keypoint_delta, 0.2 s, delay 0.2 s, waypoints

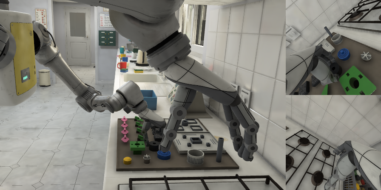R 103 178 376, -1 100 0, 100 1 -5, 104, tips 9 -10 133, 25 112 135, 6 113 135, -11 113 131. L 61 448 937, 0 100 -1, -100 0 9, 33, tips 15 -26 134, 26 -75 135, 6 -75 135, -11 -43 68. Base. Camera 479, 1 25 97, 100 -3 0

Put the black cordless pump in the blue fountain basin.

R500500500m500500500 L499466510515500500485500503t503470491i498516496m500515495r500499495 B500500500
